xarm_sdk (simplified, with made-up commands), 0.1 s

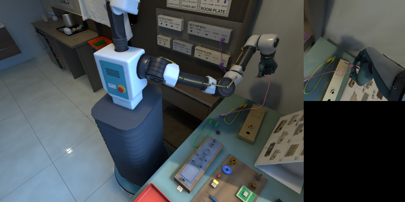R 413 -645 1044, -38 -6 -92, 86 -38 -33, 0, tips 18 35 106, 19 55 108, 7 45 62, -10 43 56, -22 42 51. Base. Camera -560 -507 1643, 62 39 -68, 48 -88 -7
arm.set_servo_cartesian([412.7, -644.8, 1044.0, -160.3, 11.2, 70.0])
arm.set_gripper_position(0)
arm.move_thumb(18.1, 35.3, 106.4)
arm.move_index(19.2, 54.7, 108.4)
arm.move_middle(6.9, 45.1, 62.4)
arm.move_ring(-10.0, 43.0, 56.1)
arm.move_little(-21.7, 41.6, 51.2)
base.move(0.0, 0.0, 0.0)

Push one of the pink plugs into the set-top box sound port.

arm.set_servo_cartesian([412.8, -663.1, 1081.2, -167.7, 21.8, 58.9])
arm.set_gripper_position(2)
arm.move_thumb(19.2, 51.0, 97.3)
arm.move_index(21.7, 39.7, 98.2)
arm.move_middle(6.9, 45.1, 62.3)
arm.move_ring(-10.1, 43.3, 55.8)
arm.move_little(-21.3, 41.6, 51.1)
base.move(0.0, -0.1, 0.0)
